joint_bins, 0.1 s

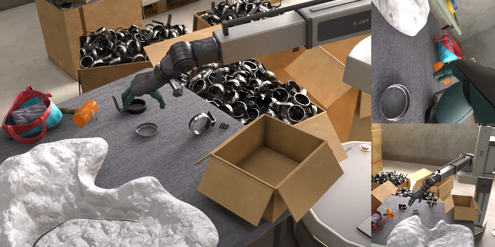R joints -63 83 227 -28 -45 14, 474 705 710, 30 -12 -95, 55 83 7, 93, tips 15 -10 122, 23 103 119, 6 105 123, -9 32 79, -18 33 71. Torso joints 483. Camera -581 1331 1521, 65 -48 -59, -62 -78 -4

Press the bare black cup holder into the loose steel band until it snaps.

130 129 131 124 121 146 255 128 128 128 128 128 128 128 128 128 128 128 128 128 128 128 128
